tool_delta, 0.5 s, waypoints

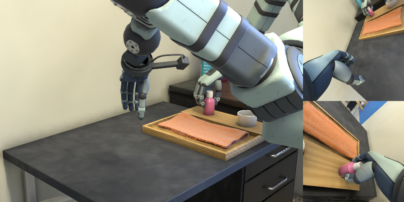R 185 408 1334, 0 100 0, -93 0 -36, 30, tips 12 17 105, 18 60 105, 3 59 105, -11 54 102. L -28 296 918, -1 100 0, 23 0 -97, 51, tips 13 -8 105, 18 -71 105, 3 -71 105, -10 -71 102. Base. Camera 467, 0 29 96, 100 0 0

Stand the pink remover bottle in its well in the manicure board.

R499499501500500501504t500498500i500501500m500501500r500502500 L500500500500500500501t500500500i500500500m500500500r500500500 B500500500
